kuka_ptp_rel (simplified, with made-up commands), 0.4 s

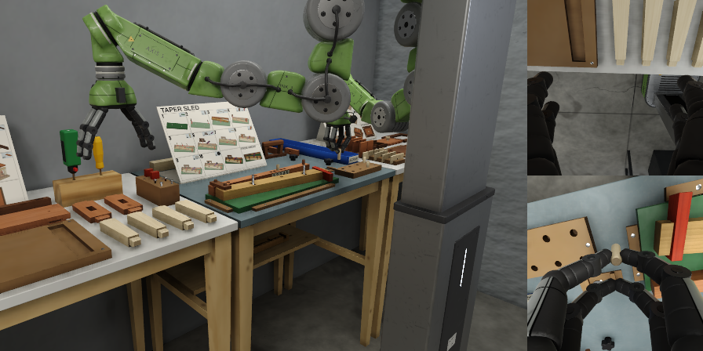R joints 21 -18 62 70 117 151 17, 441 -338 115, 0 -1 -100, 18 98 -1, 6, tips 19 -9 146, 18 12 146, -18 5 145, -18 -5 145. L joints 45 3 84 31 72 -161 117, 411 528 243, 0 0 -100, 0 -100 0, 126, tips 18 74 147, 18 -74 147, -18 -74 147, -18 74 147. Torso joints 804. Base. Camera -467 908 436, 70 -66 -27, -69 -73 1

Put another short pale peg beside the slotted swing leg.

R: PTP_REL {A1 -14.67, A2 -1.77, A3 3.13, A4 0.49, A5 -4.33, A6 5.03, A7 3.46}
R: GRIP(0.0)
L: PTP_REL {A1 0.03, A2 0.07, A3 -0.09, A4 0.00, A5 -0.01, A6 0.02, A7 -0.05}
